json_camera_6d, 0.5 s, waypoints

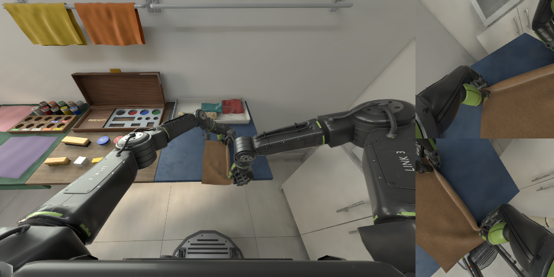R 105 168 609, -47 68 56, 83 13 55, 0, tips 15 40 124, 21 55 126, 4 54 125, -12 48 120, -27 51 109. L 101 24 738, 21 67 72, -97 25 5, 0, tips 17 -41 123, 21 -56 126, 4 -52 125, -13 -50 121, -27 -50 109. Base. Head 0 49. Camera 1390, 0 -66 -75
{"right": {"position": [0.105, 0.168, 0.609], "rotation": [-0.299, -0.721, 0.624, 0.828, 0.129, 0.546], "gripper": 0.000, "thumb": [0.015, 0.040, 0.124], "index": [0.021, 0.055, 0.126], "middle": [0.004, 0.054, 0.125], "ring": [-0.012, 0.048, 0.120], "little": [-0.027, 0.051, 0.109]}, "left": {"position": [0.101, 0.024, 0.738], "rotation": [0.151, 0.701, -0.697, -0.966, 0.255, 0.046], "gripper": 0.000, "thumb": [0.017, -0.041, 0.123], "index": [0.021, -0.056, 0.126], "middle": [0.004, -0.052, 0.125], "ring": [-0.013, -0.050, 0.121], "little": [-0.027, -0.050, 0.109]}, "base": [0.000, 0.000, 0.000], "head": [0.002, 0.850]}

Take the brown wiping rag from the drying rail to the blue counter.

{"right": {"position": [0.102, 0.167, 0.607], "rotation": [-0.299, -0.721, 0.625, 0.828, 0.129, 0.546], "gripper": 0.000, "thumb": [0.015, 0.040, 0.123], "index": [0.021, 0.055, 0.124], "middle": [0.004, 0.057, 0.125], "ring": [-0.013, 0.056, 0.122], "little": [-0.028, 0.058, 0.110]}, "left": {"position": [0.104, 0.024, 0.738], "rotation": [0.163, 0.709, -0.686, -0.964, 0.262, 0.042], "gripper": 0.000, "thumb": [0.016, -0.040, 0.123], "index": [0.021, -0.055, 0.124], "middle": [0.004, -0.056, 0.125], "ring": [-0.013, -0.058, 0.122], "little": [-0.028, -0.058, 0.110]}, "base": [0.000, 0.000, 0.000], "head": [0.002, 0.850]}
